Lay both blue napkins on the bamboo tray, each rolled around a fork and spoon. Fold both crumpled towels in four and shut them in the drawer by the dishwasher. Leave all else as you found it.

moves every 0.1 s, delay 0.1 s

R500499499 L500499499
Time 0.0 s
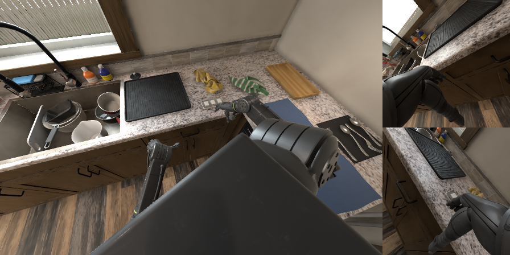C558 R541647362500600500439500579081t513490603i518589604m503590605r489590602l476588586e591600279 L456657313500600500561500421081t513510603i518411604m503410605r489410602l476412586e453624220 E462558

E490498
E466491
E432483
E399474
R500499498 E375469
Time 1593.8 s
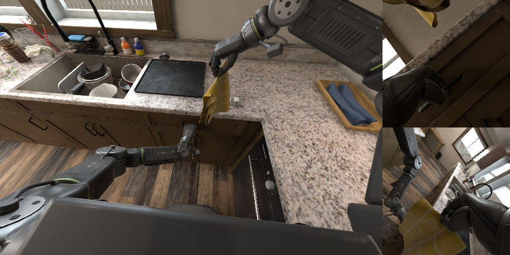C555 R519559345495599516402492516000t515538603i519549606m502548605r489542603l477544592e597536287 L501660359521570568480571433000t513460601i516454605m504458603r490459603l476453592e427607288 E506554

L497497466
L497497467
L497497467
L497497466501500500500
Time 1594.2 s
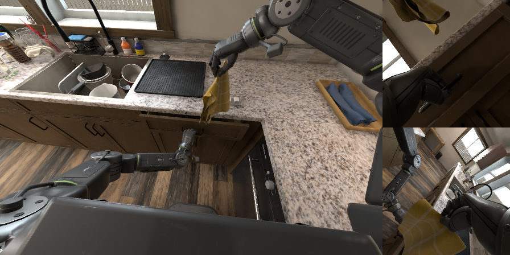C555 R519559345495599516402492516000t515538603i519549606m502548605r489542603l477544592e598536288 L500660349521570568480571433000t513460601i516454605m504458603r490459603l476453592e423609284 E506554

L497497466
L497497465
L497497466
L497497466
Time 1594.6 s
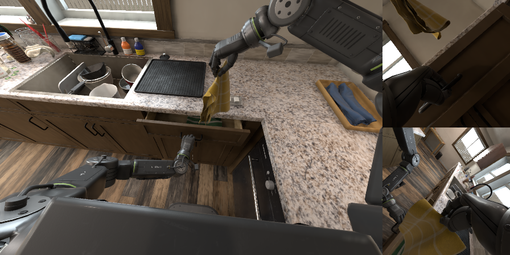C555 R519559345495599516402492516000t515538603i519549606m502548605r489542603l477544592e598536288 L499660340521570568480572433000t513460601i516454605m504458603r490459603l476453592e419610280 E506554

L497497466
L497497466
L497497466
L498497466
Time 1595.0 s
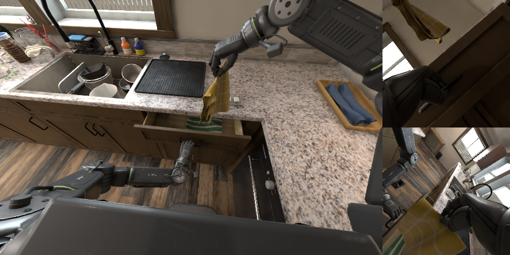C555 R519559345495599516402492516000t515538603i519549606m502548605r489542603l477544592e598536288 L498660330521570568480572433000t513460601i516454605m504458603r490459603l476453592e416612276 E506554

L498497466
L498497466
L498497465
L498497465
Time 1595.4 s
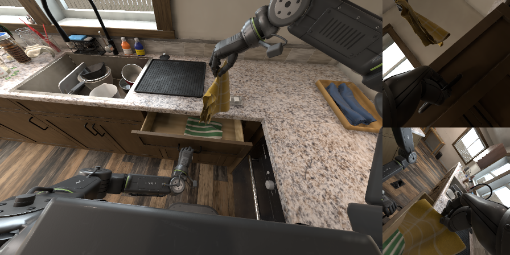C555 R519559345495599516402492516000t515538603i519549606m502548605r489542603l477544592e598536288 L497660321521570569480572433000t513460601i516454605m504458603r490459603l476453592e414613271 E506554

L498497465
L498497466
L498497466
L498497466
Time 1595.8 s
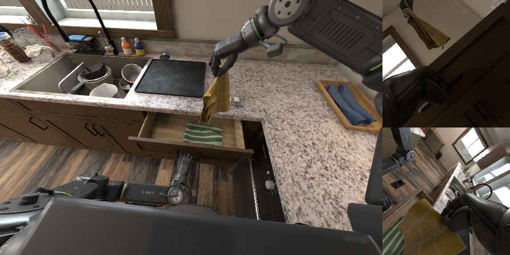C555 R519559345495599516402492516000t515538603i519549606m502548605r489542603l477544592e598536288 L496660312521570569480572433000t513460601i516454605m504458603r490459603l476453592e413615267 E506554

L498497467
L499497470
L499497475
L500497480
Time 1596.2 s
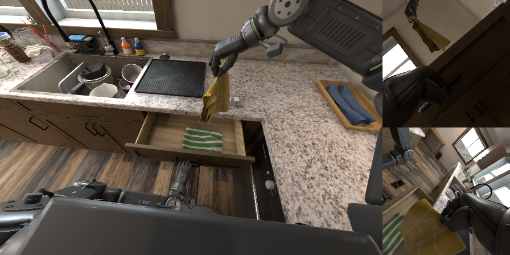C555 R519559345495599516402492516000t515538603i519549606m502548605r489542603l477544592e598536288 L495660303521570569480572433000t513460601i516454605m504458603r490459603l476453592e412616262 E506554

hold
L501497490
hold
hold
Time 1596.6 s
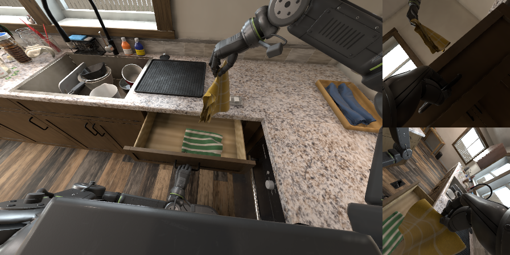C555 R519559346495599516402492516000t515538603i519549606m502548605r489542603l477544592e598536288 L494660299521570569480572433000t513460601i516454605m504458603r490459603l476453592e411616261 E506554

hold
R494499496500502501500 L502497493
R488499494501505501500 L502497491500500501500e500502493
R478499491501508502500 L502497489e499503489
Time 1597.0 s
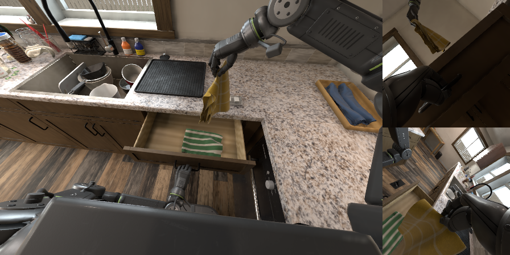C555 R518559345494599516402492517000t515538603i519549606m502548605r489542603l477544592e598536288 L494660299521570569480572433000t513460601i516454605m504458603r490459603l476453592e411616260 E506554

R470500488501510503500 L502497487e499503486
R465500487501512504500 L502497486e499503486
R464501487501512504500 L502497486e499502486
R465501487502513504500 L502497486e499502486
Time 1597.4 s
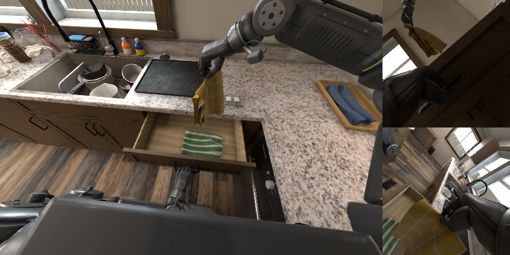C555 R509559343494598518405489528000t515538603i519549606m502548605r489542603l477544592e596533289 L494660297520570569480572433000t512460601i516454605m504458603r490459603l475453592e411617257 E506554

R465502487502512504500 L503497486e499502486
R465502487502512504500 L503497486e499503486
R464502487501512503500 L503497487e499502486
R464502487501512503500m502489495 L503497487e499502486
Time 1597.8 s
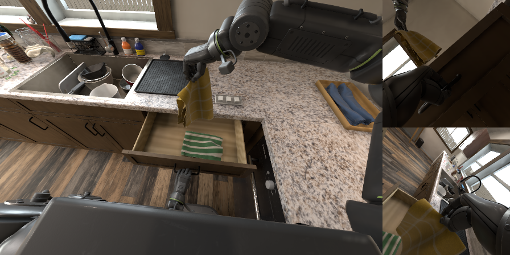C555 R497560339493598520410485541000t515538603i519549606m502548605r489542603l477544592e591529292 L494660294520570569480572433000t512460601i516454605m504458603r490459603l475453592e411618253 E506554

R464502488501512503500 L503497487e499501486
R465503488502512503500 L503497487e499502486
R465503487502512503500 L502497487e499501486
R465504487502511503500 L502497488e499501486
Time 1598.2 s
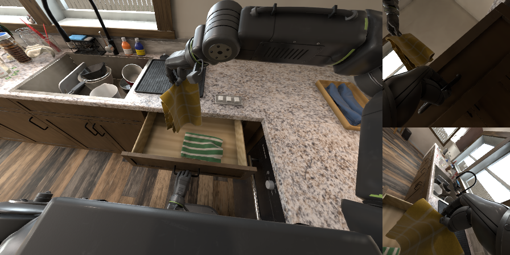C555 R484562336493597522417482553000t516538603i519549606m505548606r489542603l477544592e581524295 L494660292520570569480572433000t512460601i516454605m504458603r490459603l475453592e410618249 E506554

R465504487502511503500 L503497488e499501486
R465505488502511502500 L503497488e500501486
R465505488502511502500 L503497488e500501486
R465506488502511502500 L503497488e500500486
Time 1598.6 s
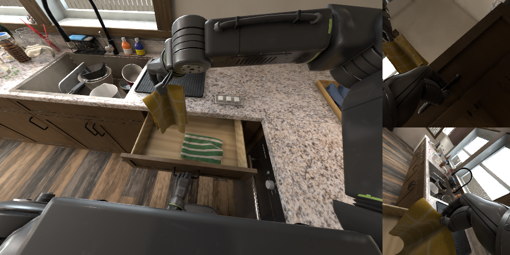C555 R472563333494597525426479563000t516538603i519549606m505548606r489542603l477544592e570521298 L494660290520570569480572433000t512460601i516454605m504458603r490459603l475453592e410618245 E506554

R466506488502511502500 L503497489e500500487
R469507489502510502500 L503497489e500500487
R472506490502509501500 L503497490e500500487
R478505491502507501500 L503497491e500500487
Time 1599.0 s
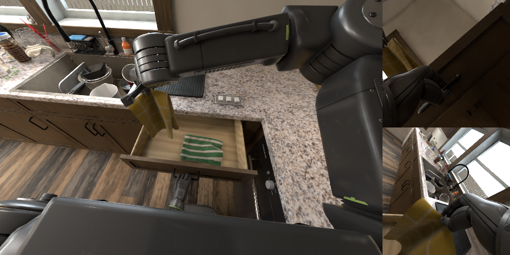C555 R461566330495596527434477572000t516538603i519549606m505548606r489542603l477544592e556520301 L494660288520570569480572433000t512460601i516454605m504458603r490459603l475453592e410618241 E506554

R484502493501505501500 L503497492l503503499e500500488
R492501495 Le500500491
hold
Ll503502499
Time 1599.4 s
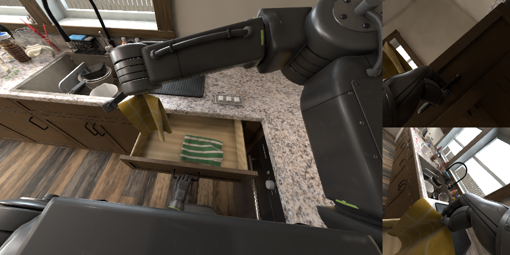C555 R455567329496596528439476575000t516538603i519549606m505548606r489542603l477544592e547520301 L494660288520570569480572433000t512460601i516454605m504458603r490459603l476453592e410618237 E506554

hold
hold
Lt505475484
Ll501502499
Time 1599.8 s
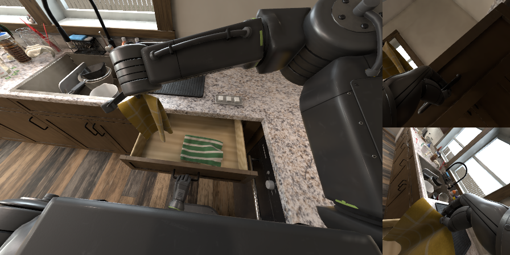C555 R455567329496596528439475575000t516538603i519549606m505548606r489542603l477544592e547520301 L494660288520570569480572433000t512460601i516454605m504458603r490459603l476453592e410618237 E506554

R502498496
hold
Lt506475484
hold
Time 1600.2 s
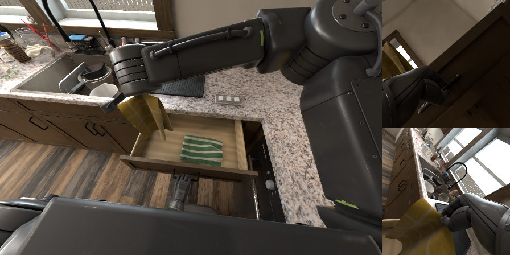C555 R455567328496596528439475575000t516538603i519549606m505548606r489542603l477544592e547520301 L494660288520570569480572433000t512460601i516454605m504458603r490459603l476453592e410618237 E506554

hold
hold
hold
hold
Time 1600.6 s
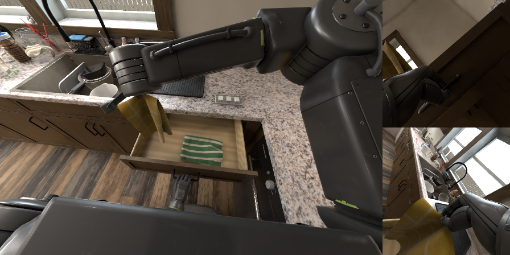C555 R455567328496596528439475575000t516538603i519549606m505548606r489542603l477544592e547520301 L494660288520570569480572433000t513460601i516454605m504458603r490459603l476453592e410618237 E506554

hold
L503496494
R502501498
R502505498e499508500 Le497505498
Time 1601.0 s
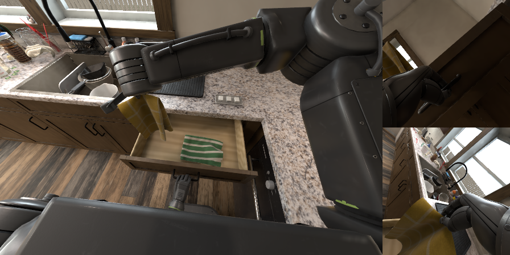C555 R455567328496596528439475575000t516538603i519549606m505548606r489542603l477544592e547520301 L494660288520570569480572433000t513460601i516454605m504458603r490459603l476453592e410618237 E506554

R502510498e499513500 Le496510497
R501515497e499518500 Le494515497
R501518498e499521500 Le494517497
R501521497e499524500 Le494519497
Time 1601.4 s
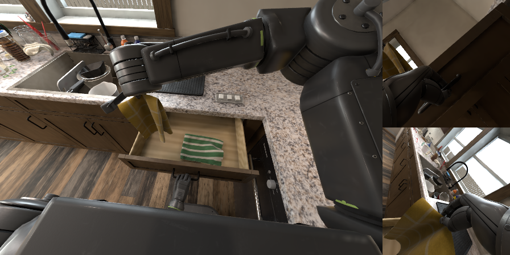C555 R455567329496596528439475575000t516538603i519549606m505548606r489542603l477544592e547519301 L494656288520570568480571433000t513460601i516454605m504458603r490459603l476453592e409617237 E506554

R502523498e499526500 Ll501501500e494521497
R502524497e499526500 Le494522497
R502523498e499526500 Le495522498
R502521498e499524500 Ll501502499e495521498
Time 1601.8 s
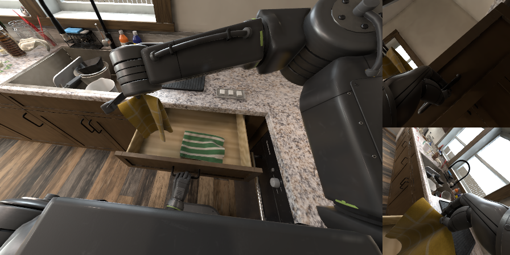C555 R455567328496596528439475575000t516538603i519549606m505548606r489542603l477544592e547519301 L494648288520570568480571433000t513460601i516454605m504458603r490459603l476453592e407615236 E506554

R502519498e499521500 Le496518498
R502515498e499517500 L503497495e497515498
R502511497e499513500 Le498511498
hold
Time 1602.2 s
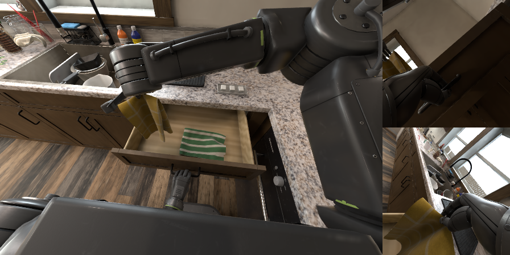C555 R455567329496596528439475575000t516538603i519549606m505548606r489542603l477544592e547520301 L494641288520570569480571433000t513460601i516454605m504459603r490459603l476453592e406615236 E506554

R501502498
hold
hold
hold
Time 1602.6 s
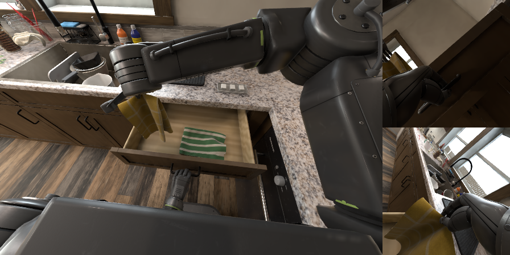C555 R455567329496596528439475575000t516538603i519549606m505548606r489542603l477544592e547520301 L494640288520570569480572433000t513460601i516454605m504459603r490459603l476453591e405616236 E506554

hold
hold
hold
hold
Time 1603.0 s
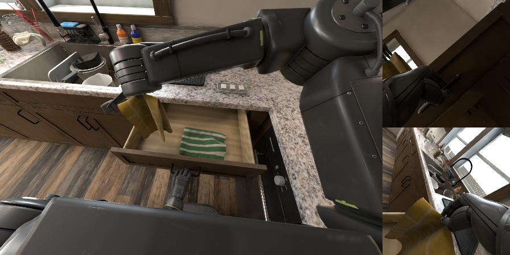C555 R455567329496596528439475575000t516538603i519549606m505548606r489542603l477544592e547520301 L494640288520570569480572433000t513460601i516454605m504459603r490459603l476453592e405616236 E506554

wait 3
Ll500501500
hold
hold
R501502497499500499500 Ll501502500
R501505497498500498500
R501510496495500497500 Ll501503499
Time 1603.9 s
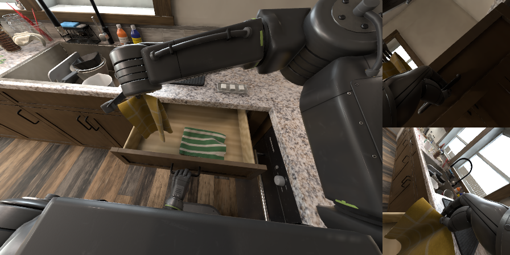C555 R455568329496596528439476575000t516538603i519549606m505548606r489542603l477544592e547520301 L494640288520570569480572433000t513460601i516454605m504459603r490459603l475453592e405616236 E506554

R500513496494499496500e495514505 Ll501503499
R500515496493499496500e495520507
R500516496493499495500e494521507
R500516496492499495500e493516505
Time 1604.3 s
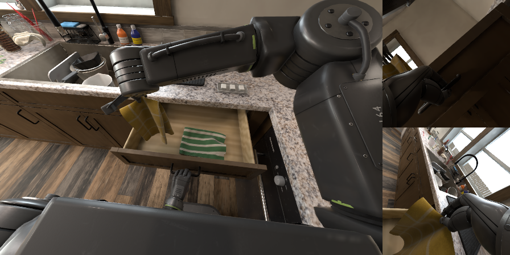C555 R455572328500598522437483576000t516538603i519549606m505548606r489542603l477544592e545524302 L494640288520570569480572433000t513460601i516454605m504459603r490459603l475454592e405616236 E506554

R500516496492499495500
R499516496492499496500
R500516496493499496500
R500517496493499496500
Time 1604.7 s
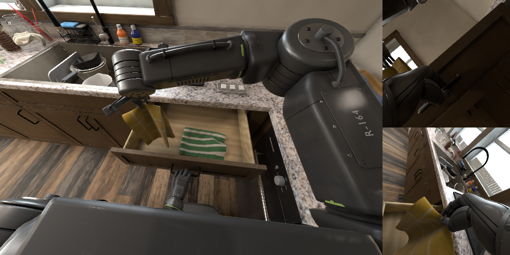C555 R454578327506599513436494576000t516538603i519549606m505548606r489542603l477544592e543529304 L494640288520570569480572433000t513460601i516454605m504459603r490459603l475454592e405616236 E506554

R500516496493500495500
R500515496493500495500 Ll502503499
R500513497494500496500
R500510497495499497500
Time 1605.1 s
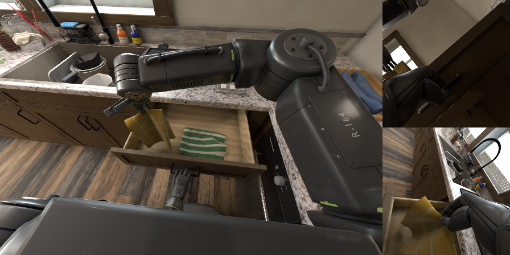C555 R454584326511599504435504576000t516538603i519549606m505548606r489542603l477544592e541532304 L494640288520570569480572433000t513460601i516454605m504459603r490459603l475454592e405616236 E506554

R500507497
R501503497498500499500
R501501498
hold
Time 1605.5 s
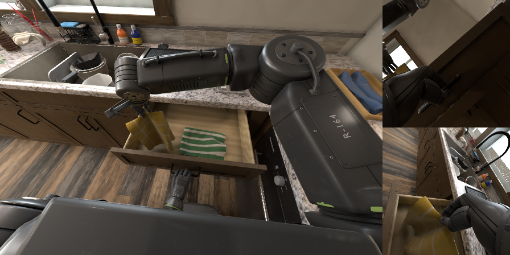C555 R454587325514599500435509575000t516538603i519549606m505548606r489542603l477544592e539534305 L494640288520570569480572433000t513460601i516454605m504459603r490459603l476454592e405616236 E506554

hold
hold
hold
hold
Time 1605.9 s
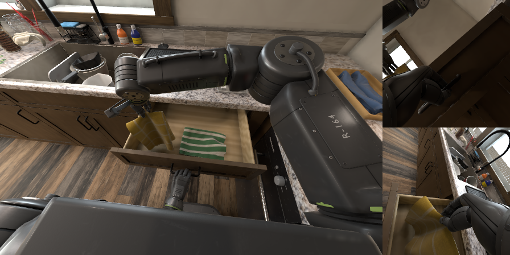C555 R454587325514599499435510575000t516538603i519549606m505548606r489542603l477544592e539534305 L494640288520570569479572433000t513460601i516454605m504459603r490459603l476454592e405616236 E506554

hold
hold
R502502496
R502505495500499500500
R502510495
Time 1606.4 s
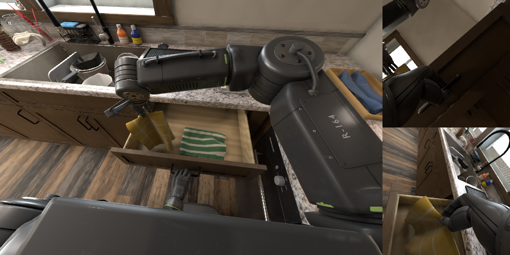C555 R454587325514599499435510575000t516538603i519549606m505548606r489542603l477544592e539534305 L494640288520570569479572433000t513460601i516454605m504459603r490459603l476454592e405616236 E506554

R502512497
R503513501
R504513506e502517503
R506513511e504519503
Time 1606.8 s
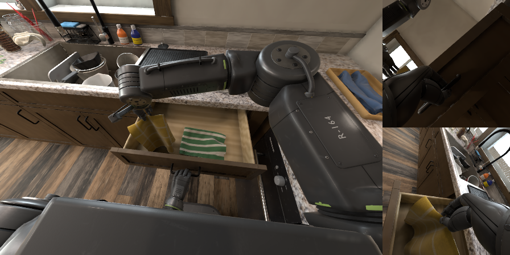C555 R454591325514599499435510575000t516538603i519549606m505548606r489542603l477544592e539536305 L494640288520570569479572433000t513460601i516454605m504459603r490459603l476454592e405616236 E506554

R506512514e503519503
R506512515
R505511514e502517502
R506512513501501500500e502521502
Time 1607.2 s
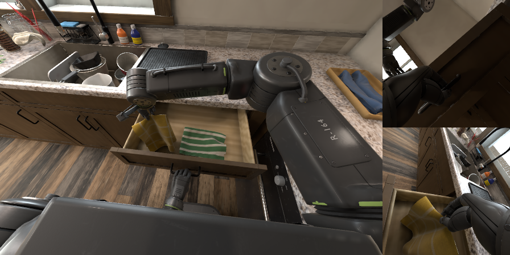C555 R455595329514599499434510575000t516538603i519549606m505548606r489542603l477544592e540541306 L494640288520570569479572433000t513460601i516454605m504459603r490459603l476454592e405616236 E506554

R506512512501502500500
R506512512501503501500
R505512512500504501500
R505512512500505501500
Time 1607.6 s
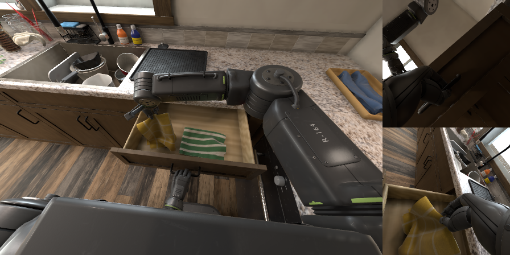C555 R457600334514599499436510576000t516538603i519549606m505548606r489542603l477544592e541548306 L494640288520570569479572433000t513460601i516454605m504459603r490459603l476454592e405616236 E506554

R505512512500505500500
R505512512501506501500
R505512511501506501500e496515500
R505512512501507501500e497520499
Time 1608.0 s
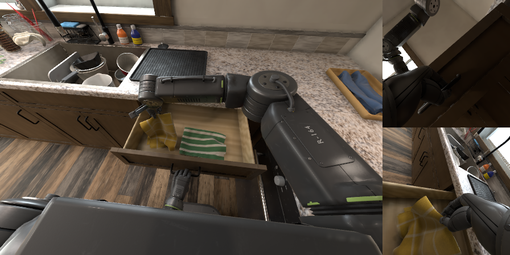C555 R458605339514599498440510580000t516538603i519549606m505548606r489542603l477544592e541551306 L494640288520570569479572433000t513460601i516454605m504459603r490459603l476454592e405616236 E506554

R505512512501508501500
R505512512501509501500
R504512511501509501500
R504511511500509501500
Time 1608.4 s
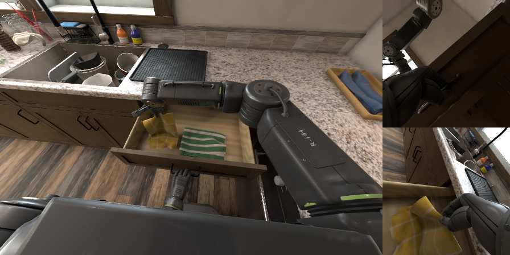C555 R459609343512599497447509585000t516538603i519549606m505548606r489542603l477544592e540556306 L494640288520570569479572433000t513460601i516454605m504459603r490459603l476454592e405616236 E506554

R504509510500508501500
R504507508500506501500
R503505505501505500500
hold
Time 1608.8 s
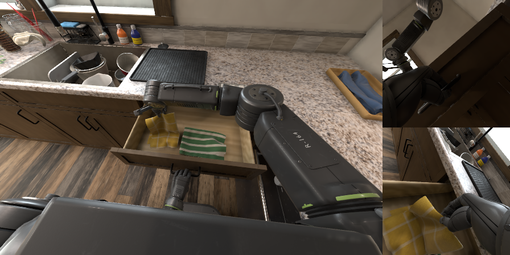C555 R460613348511599496456509589000t516538603i519549606m505548606r489542603l477544592e538559306 L494640288520570569479572433000t513460601i516454605m504459603r490459603l476454592e405616236 E506554

hold
hold
hold
hold
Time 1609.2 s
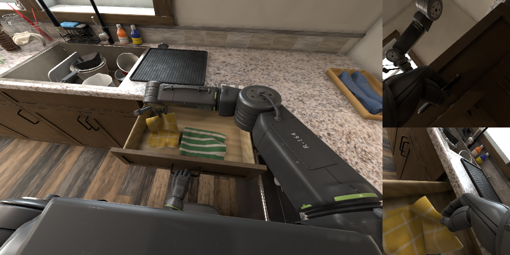C555 R460614348511599496458508590000t516538603i519549606m505549606r489542603l477544592e538559305 L494640288520570569479572433000t513460601i516454605m504459603r490459603l476454592e405616236 E506554

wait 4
R502500499 L503497494
R502502500501501501500
R502504501 L503497493e500500494
R502505501502502502500e501509499 Le500500492
R502506500e502511498 L503497492
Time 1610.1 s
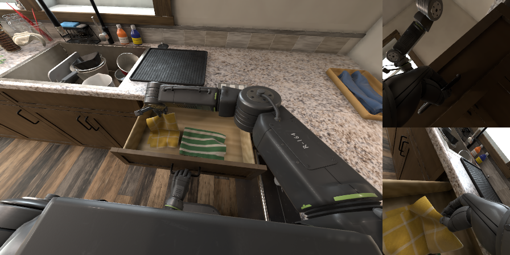C555 R460615349511599497458507591000t516538603i519549606m505549606r489542603l477544592e538560305 L494640287520570569479572433000t513460601i516454605m504459603r490459603l475454592e405616236 E506554

R503506500502502502500e501511499 Ll502503499
R503505501502502501500e499508499 L502497493
R502505501502502501500e500509498 L502497493
R502505501502502501500 Le500499493
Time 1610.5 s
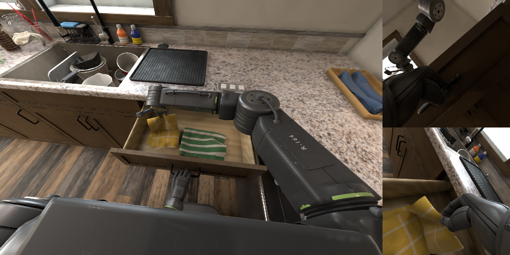C555 R461617350509600498460505592000t516538603i519549606m505549606r489542603l477544592e539563305 L494640287521570569479572433000t513460601i516454605m504459603r490459603l475454592e405615234 E506554

R502505501 L503497492
R502505501502502501500
R502505501502502501500 L503497492
R502505501502502502500
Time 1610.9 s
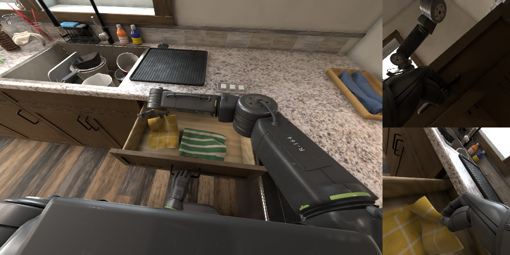C555 R461619351508600500462503592000t516538603i519549606m505549606r489542603l477544592e539565305 L494640286520570569479572433000t513460601i516454605m504459603r490459603l475454592e405615233 E506554

R503505501 L502497493l503503499
R503505501502502501500 L502497493
R503505501502502501500 L502497492
R502506501502502501500e500510497 Ll502502499
